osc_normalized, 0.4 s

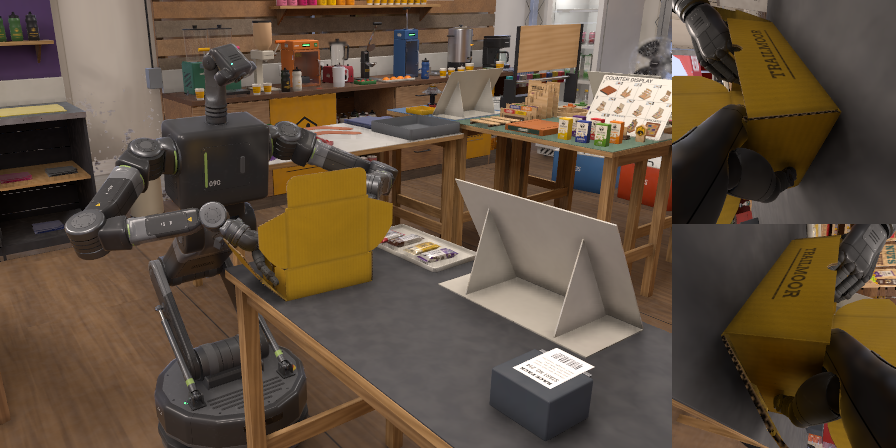R 554 -68 31, 71 -3 -70, 8 100 4, 0, tips 9 37 124, 17 49 125, 4 50 124, -12 53 120, -28 50 109. L 561 159 34, 68 -5 -73, 8 100 0, 10, tips 13 -39 123, 21 -65 124, 4 -62 125, -12 -62 122, -28 -63 109. Base. Camera 1794 -678 643, -80 50 -32, 53 84 -2

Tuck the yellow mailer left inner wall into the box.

[0.003, 0.004, 0.009, 0.000, 0.000, 0.000, 1.00, 0.000, 0.000, 0.000, 0.000, 0.000, 0.000, 0.000, 0.000, 0.000, 0.000, 0.000, 0.000, -0.008, 0.002, 0.002, 0.011, -0.015, 0.028, -0.003, 0.030, -0.007, 0.71, -0.004, 0.029, 0.005, 0.000, -0.018, 0.000, 0.000, -0.022, 0.002, -0.001, -0.020, 0.003, 0.000, -0.017, 0.000, 0.000, 0.000, 0.000]
